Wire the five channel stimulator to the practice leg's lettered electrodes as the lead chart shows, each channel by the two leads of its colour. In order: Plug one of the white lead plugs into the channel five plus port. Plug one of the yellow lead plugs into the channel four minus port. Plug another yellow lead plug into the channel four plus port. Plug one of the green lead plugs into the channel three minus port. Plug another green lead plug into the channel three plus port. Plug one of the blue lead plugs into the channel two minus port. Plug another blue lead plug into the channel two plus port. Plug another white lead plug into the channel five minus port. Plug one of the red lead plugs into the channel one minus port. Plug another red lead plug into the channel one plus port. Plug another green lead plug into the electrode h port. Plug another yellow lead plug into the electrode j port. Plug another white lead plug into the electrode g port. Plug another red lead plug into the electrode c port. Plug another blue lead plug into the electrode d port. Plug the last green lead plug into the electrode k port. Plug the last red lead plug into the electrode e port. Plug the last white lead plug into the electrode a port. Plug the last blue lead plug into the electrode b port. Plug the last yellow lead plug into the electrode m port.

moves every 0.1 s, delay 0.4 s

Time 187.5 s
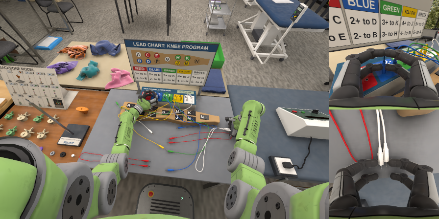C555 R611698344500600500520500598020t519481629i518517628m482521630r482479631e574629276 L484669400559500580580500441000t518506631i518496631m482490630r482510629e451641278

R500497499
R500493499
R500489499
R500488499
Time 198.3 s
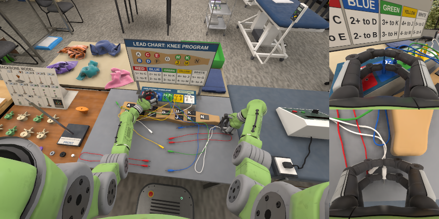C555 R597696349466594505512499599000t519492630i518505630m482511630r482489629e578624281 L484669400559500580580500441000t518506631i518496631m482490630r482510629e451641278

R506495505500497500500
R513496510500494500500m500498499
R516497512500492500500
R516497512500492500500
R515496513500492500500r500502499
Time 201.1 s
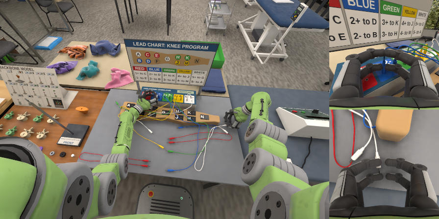C555 R606696357466594499495500600010t519486630i518512630m482512630r482488630e589610296 L484669400559500580580500441000t518506631i518496631m482490630r482510629e451641277

Rt500501500i500499500
hold
hold
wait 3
R499496498
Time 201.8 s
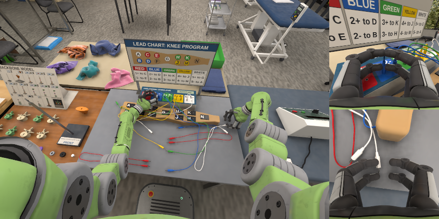C555 R606696357466594499495500600020t519482630i518518630m482517631r482482631e589610296 L484669400559500580580500441000t518506631i518496631m482490630r482510629e451641277

R499491498
R499486499
R499482498
R496483499500501493500e487512492
R491490500500503481500e469529483
R486495500500505472500
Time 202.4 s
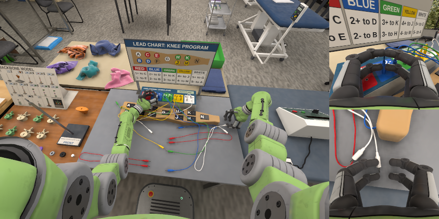C555 R606694357466594499495499600020t519482630i518518630m482517631r482482631e588610295 L484669400559500580580500441000t518506631i518496631m482490630r482510629e451641277

R488496500500505475500
R494497500500503487500
hold
hold
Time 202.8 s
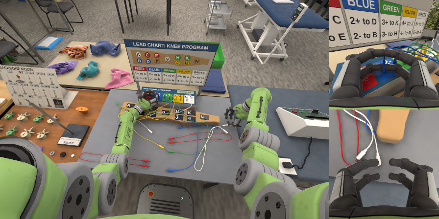C555 R605689357478597499497500600020t519482630i518518630m482517631r482482631e581617290 L484669400559500580580500441000t518506631i518496631m482490630r482510629e451641277

hold
hold
hold
R504505495500496500500
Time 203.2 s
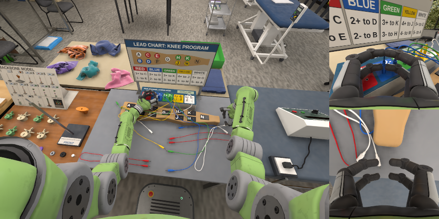C555 R604688358500600500502500600020t519482630i518518630m482517631r482482631e573623286 L485669400559500580580500441000t518506631i518496631m482490630r482510630e452641278

R510511492500491500500
R513514490500490500500
R512513491501491500500
R507513494501494500500
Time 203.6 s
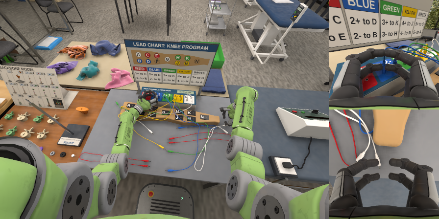C555 R603688358500600500501500600020t519482630i518518630m482517631r482482631e573623286 L484669400559500580580500441000t518506631i518496631m482490630r482510630e451641278

R503511497
R500509499
R499506499
R499503499
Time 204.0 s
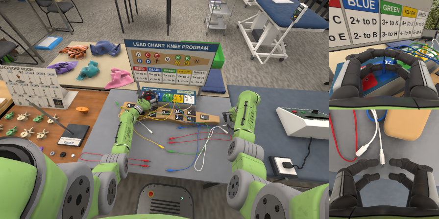C555 R608694354500600500489500599020t519482630i518518630m482517631r482482631e574625285 L484669400559500580580500441000t518506631i518496631m482490630r482510630e451641278

R499501499
hold
hold
R500500499
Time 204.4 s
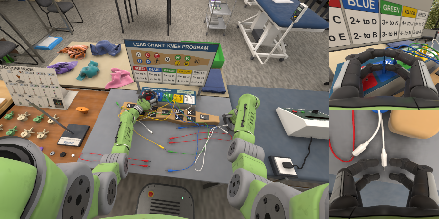C555 R609698354500600500486500599020t519482630i518518630m482517631r482482631e575625285 L484669400559500580580500441000t518506631i518496631m482490630r482510630e451641278

hold
hold
Rt500505500i500495500m500495500r500505500
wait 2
Rt500503500i500495500m500495500r500504500
Rr500504501
Rt500500501i500498501m500496501r500504501
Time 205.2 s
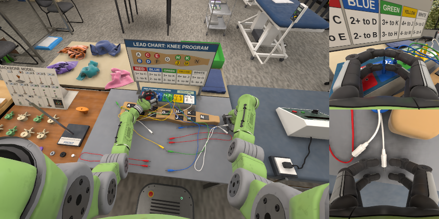C555 R609698354500600500487499599015t519485630i518516630m482515630r482485630e575626285 L484669400559500580580500441000t518506631i518496631m482490630r482510630e451641278

Rt500498500i500501500m500495500r500505500
Rm500495500r500505500
Rt500501500i500499500m500500499r500501500
Rt500509496i500487493m500490493r500510493
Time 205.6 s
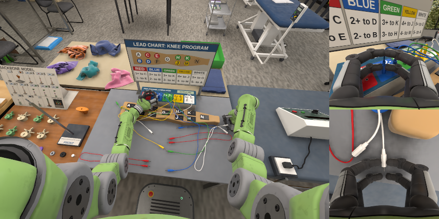C555 R609698354500600501487499599008t519488630i518512631m482510630r482490630e575626285 L484669400559500580580500441000t518506631i518496631m482490630r482510630e451641278

Rt500516491i500477485m500480485r500520485
Rt500519487i500473479m500475479r500525479
Ri500474480m500476480
Ri500473480m500475480
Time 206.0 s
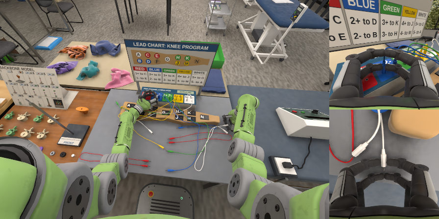C555 R609698354500600500487499599009t519487630i518512630m482507630r482493630e575626285 L484669400559500580580500441000t518506631i518496631m482490630r482510630e451641278

Rt499517488
hold
hold
hold
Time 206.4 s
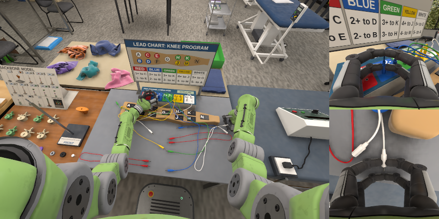C555 R609699354500600500487500599003t519490629i518510629m482505628r482495629e575626285 L484669400559500580580500441000t518506631i518496631m482490630r482510630e451641278

hold
hold
hold
hold
hold
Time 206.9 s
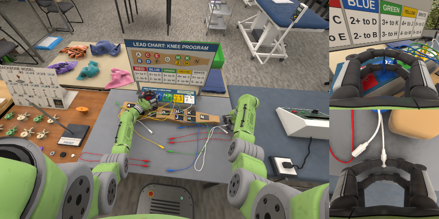C555 R609698354500600500487499599003t518490629i518510630m482505629r482495629e575626285 L484669400559500580580500441000t518506631i518496631m482490630r482510630e451641278

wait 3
R500498499
R500497499
R504497501
R507498503500499500500
R510498505
R510498505
R510498505
R509499504
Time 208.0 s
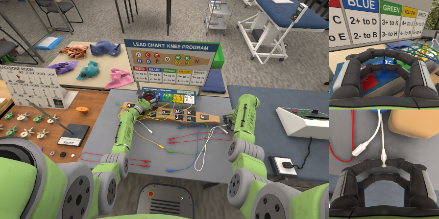C555 R609698354500600500487500599003t518490630i518510630m482505629r482495629e575625285 L484669400559500580580500441000t518506631i518496631m482490630r482510630e451641278

R506499502
R502500500
hold
R499499499
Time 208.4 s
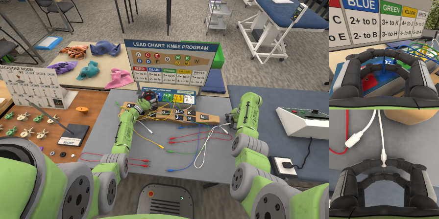C555 R613698357499600500486500599003t518490630i518510630m482505629r482495629e578622289 L484669400559500580580500441000t518506631i518496631m482490630r482510630e451641278

hold
hold
Rt500513491i500478485m500481486r500520486
Rt500505497i500491496m500492496r500508496
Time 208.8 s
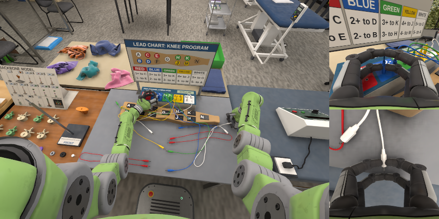C555 R615698357500600500486500599003t518490630i518510630m482505629r482495629e580621290 L484669400559500580580500441000t518506631i518496631m482490630r482510630e451641278

Rt500499500i500499500m500499500r500501500
Ri500501500m500501500r500499500
Rt500499499i500501499m500502499r500499499
Rt500498499i500502499m500502499r500498499
Rt500495500i500505499m500506500r500493500
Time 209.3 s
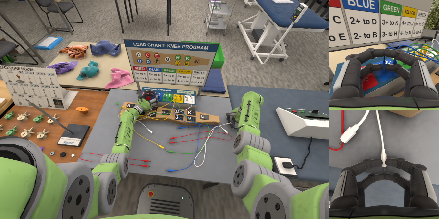C555 R615698358500600500486500599005t518489630i518510631m482505629r482494630e580621290 L484669400559500580580500441000t518506631i518496631m482490630r482510630e451641278

Rt500493501i500507500m500509501r500491501
Rt500496501i500505500m500508501
Rt500499500i500502500m500506501r500495501
Rt500501500
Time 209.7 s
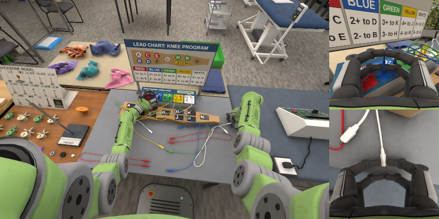C555 R615698358500600500486500599010t518487630i518512630m482508629r482492629e580621290 L484669400559500580580500441000t518506631i518496631m482490630r482510630e451641278

hold
hold
hold
hold
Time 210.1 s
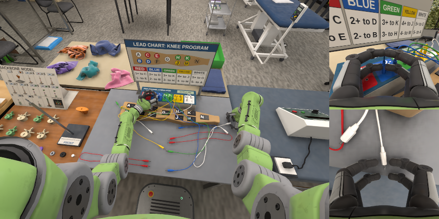C555 R615698358500600500486500599020t518482630i518518630m482517630r482483630e580621290 L484669400559500580580500441000t518506631i518496631m482490630r482510630e451641278

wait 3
R499499499
R495498498
R490498497
R486498497
R483499497
R482499496
R483499497
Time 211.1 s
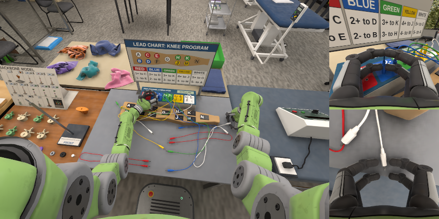C555 R614698357500600500486500599019t518483631i518518630m482517630r482483631e579621290 L484669400559500580580500441000t518506631i518496631m482490630r482510630e451641278

R486500497
R489501498
R494502498
R498502499
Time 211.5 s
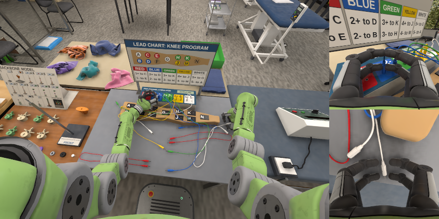C555 R607698356500600500486499599019t518483631i518518630m482517630r482483631e575624287 L484669400559500580580500441000t518506631i518496631m482490630r482510630e451641278

R500501499
hold
hold
R498501498t500505500i500495500m500495500r500505500
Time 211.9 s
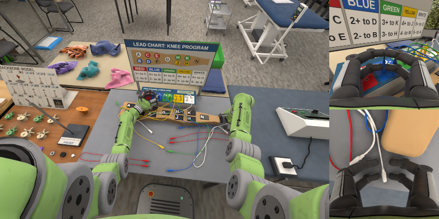C555 R603698356500600500486500599019t518483631i518518630m482517630r482482631e573626285 L484669400559500580580500441000t518506631i518496631m482490630r482510630e451641278

R497501498
R497501498t500504500
Rt500503500i500495500m500495500r500504500
R499501499r500504500
Rt500503500i500496500m500501500r500500501
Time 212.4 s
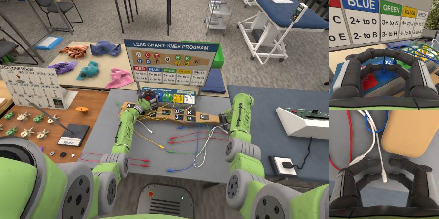C555 R603698356500600500486500599014t518485630i518515630m482515630r482485630e573626285 L484669400559500580580500441000t518506631i518496631m482490630r482510630e451641278

Rt500503500i500495500m500501500
Rt500504500r500499500
Rt500504500i500495500
Rt500504500i500495500
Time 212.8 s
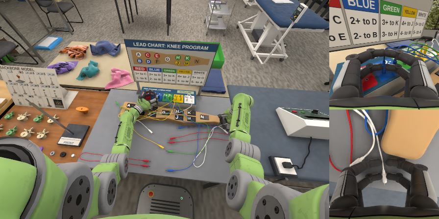C555 R603698356500600501486499599005t518489630i518510630m482511630r482488630e572626285 L484669400559500580580500441000t518506631i518496631m482490630r482510630e451641278

Rt500504500
Rt500499500i500497500
Rt500507495i500489492m500489494r500511494
Rt500514489i500479483m500479486r500521486
Rt500519485i500473476m500473480r500527480
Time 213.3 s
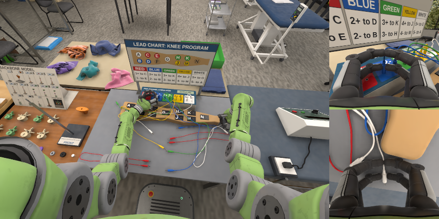C555 R603698356500600501486499599000t518493631i518506631m482513630r482487630e572626285 L484669400559500580580500441000t518506631i518496631m482490630r482510630e451641278

Rm500475481
Ri500473477
hold
hold
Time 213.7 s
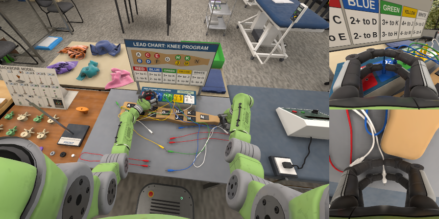C555 R603698356499600500486499599000t518493630i518505630m482510629r482490629e572626285 L484669400559500580580500441000t518506631i518496631m482490630r482510630e451641278

R500497498
R500492498
R500484499
R499476500
R496468502
R491464505500500501500
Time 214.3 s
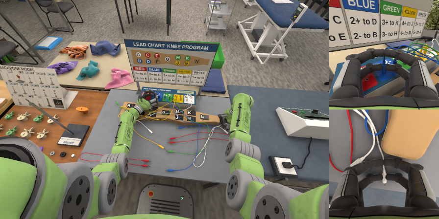C555 R602698356499600500486500599000t518493630i518505630m482510629r482490629e572626285 L484669400559500580580500441000t518506631i518496631m482490630r482510630e451641278

R483461510503504506500
R474459516506508513500
R469463520509512520500t500519485i500473477m500474481
R468468521512515525500
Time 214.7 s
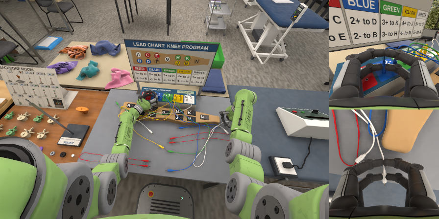C555 R602689356500600501486499599000t518493630i518505630m482510629r482490629e572624284 L484669400559500580580500441000t518506631i518496631m482490630r482510630e451641278

R469475520513517528500
R470480519514518529500e504507489
R470484518514518529500i500472476e501514486
R470486517514517528500e497517483
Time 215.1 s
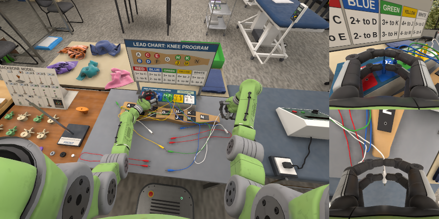C555 R592673363485598510497490599000t518493630i518505630m482510629r482490629e572619285 L484669400559500580580500441000t518506631i518496631m482490630r482510630e451641278

R470488518514517528500e494519481 Le500499501
R470490518515518529500
R470493517515518529500
R470494517515518528500
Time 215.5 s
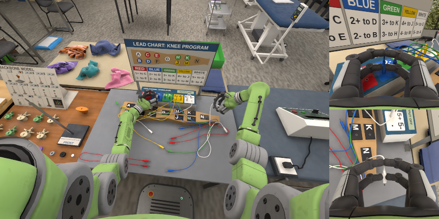C555 R578664372454582535529476593000t518494630i518505631m482510629r482490629e573621281 L484669400559500580580500441000t518506631i518496631m482490630r482510630e451641277

R469497518514518528500r500526481
R469499518514517528500
R471503517514516525500
R474508514512515521500
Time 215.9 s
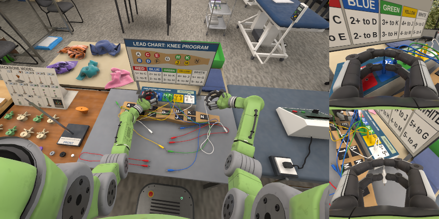C555 R565659381440550562560477577000t518494630i518505631m482510629r482490629e569629272 L484668400559500580580500441000t518506631i518496631m482490630r482510630e451641277

R481514511507511515500
R487518507504506508500
R494511503502503503500
R498504500
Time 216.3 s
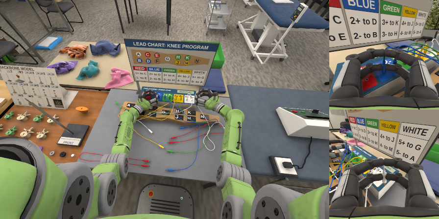C555 R553657389445514582582491557000t518494630i518505631m482510629r482490629e562637266 L484668400559500580580500441000t518506631i518496631m482490630r482510630e452641278

hold
Rm500474480
R500500499
R500503499
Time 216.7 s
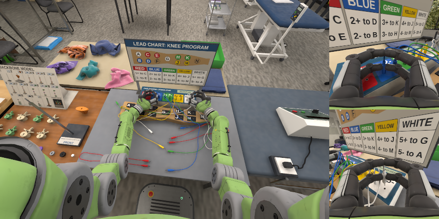C555 R547662393452501588588500548000t518494630i518505631m482510629r482490629e559639266 L484668400559500580580500441000t518506631i518496631m482490630r482510630e452641277

R500506499
R500508499
R500508499
R500507499
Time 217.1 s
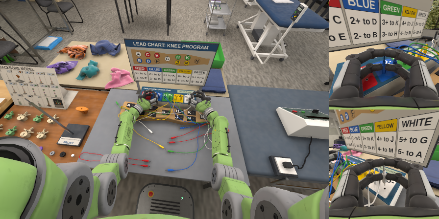C555 R547662393453500588588500547000t518494630i518505631m482510629r482490629e559639266 L484668400559500580580500441000t518506631i518496631m482490630r482510630e452641278

R500508498
R500508498
R500510497
R500510497
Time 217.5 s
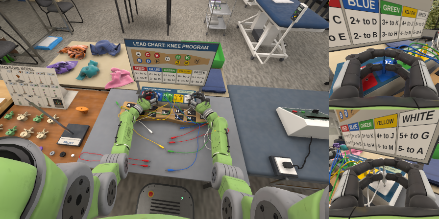C555 R547666393453500588588500547000t518494630i518505631m482510629r482490629e559640267 L484668400559500580580500441000t518506631i518496631m482490630r482510630e452641278

R500512496
R500513496 Lr500473479
R500514496
hold
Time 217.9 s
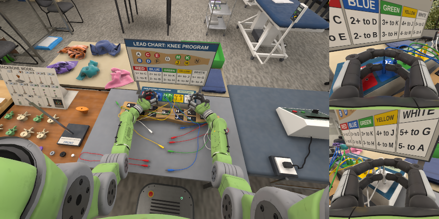C555 R547668393453500588588499547000t518494630i518505631m482510629r482490629e559640268 L484669401559500580580500441000t518506631i518496631m482490630r482510630e452641278

hold
R499505498
R499500499
R499498499
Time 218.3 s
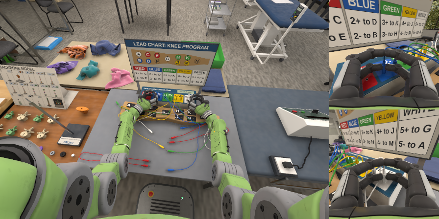C555 R547669394453499588588499547000t518494630i518505631m482510629r482490629e560640269 L484669401559500580580500441000t518506631i518496631m482490630r482510630e452641278

R499496499
hold
hold
hold
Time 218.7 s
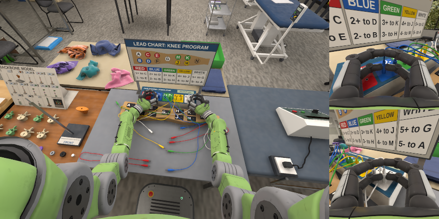C555 R547669394453500588588500547000t518494630i518505631m482510629r482490629e559640269 L484668401559500580580500441000t518506631i518496631m482490630r482510630e452641278

R500498499t500516487i500475479m500476483r500524483
R499500499t500506494i500488490m500487492r500512492
Rt500493500i500506498m500502499r500498499
Rt500489500i500512499m500508501r500492501
Rt500488501i500514500m500508501r500492501
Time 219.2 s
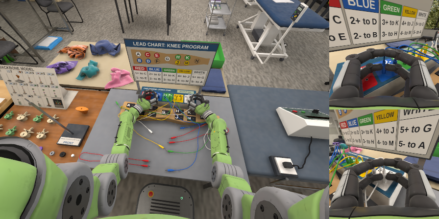C555 R547669393453501588588500547000t518494630i518505631m482510629r482490629e559640268 L484668400559500580580500441000t518506631i518496631m482490630r482510630e451641277

R500501499t500494501i500509502m500508502r500493502
R502500496i500503501m500503501r500497501
R504499492m500500501r500499501
R507497486m500499500
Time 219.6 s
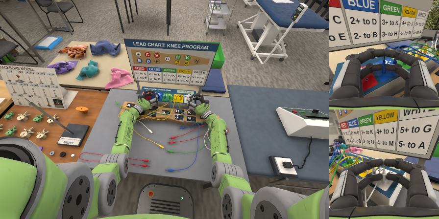C555 R547669393453500588588500547005t519488630i518509629m482513629r482488629e559640268 L484668400559500580580500441000t518506631i518496631m482490630r482510630e451641278

R510494481r500501500
R513492475
R515491471
R517490468
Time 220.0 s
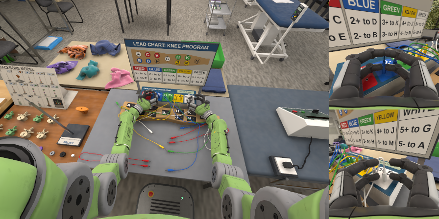C555 R547669392453501588588500547020t519482631i518518631m482519631r482482631e559640267 L484668400559500580580500441000t518506631i518496631m482490630r482510630e452641278

R518488467
R519484470499499500500
R521480474496499497500
R524483477488497491500
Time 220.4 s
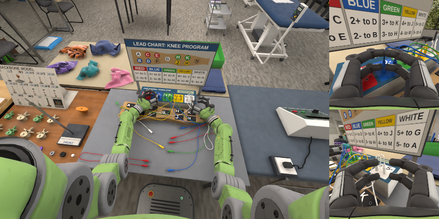C555 R553666382453501588588500547020t519482631i518518631m482518631r482482631e558642257 L484668400559500580580500441000t518506631i518496631m482490630r482510630e452641278

R526492479480496485500
R526499483474495481500
R525503485471495479500
R524506487470496478500
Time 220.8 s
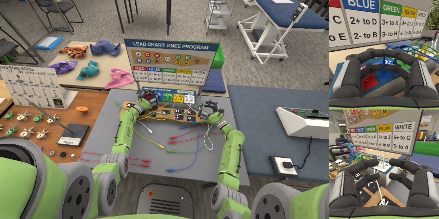C555 R561660370453504588588500548020t519482631i518518631m482518631r482482631e556642247 L484668401560500580580500440000t518506631i518496631m482490630r482510630e451641278

R522508489470496478500
R520509490470495479500
R520510491470495479500
R519512491470495478500
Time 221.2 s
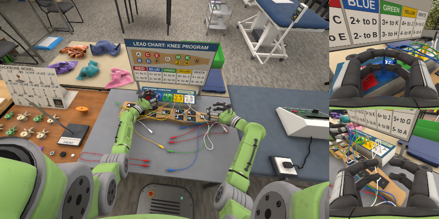C555 R571660362453544576584495554020t519482631i518518631m482518631r482482631e559637249 L484668401559500580580500441000t518506631i518496631m482490630r482510630e451641278

R518514492470495478500
R517516493473496480500
R515517493477497483500
R511518494483497487500
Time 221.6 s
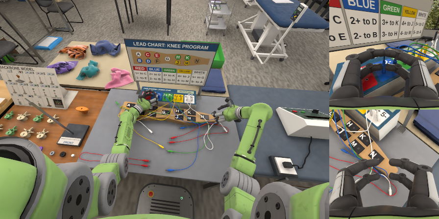C555 R580666357469583546579495562020t519482631i518518631m482518631r482482631e564630261 L484668401559500580580500441000t518506631i518496631m482490630r482510630e451641278

R508518496490498492500
R504512497496499496500
hold
hold
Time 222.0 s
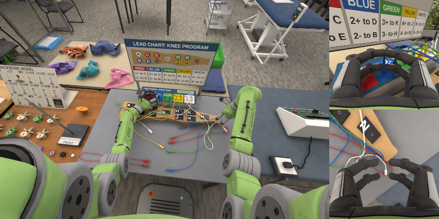C555 R589674352493599510574499567020t519482631i518518631m482518631r482482631e566623275 L484668400559500580580500441000t518506631i518496631m482490630r482510630e451641277

R499499499500500500500
hold
hold
hold
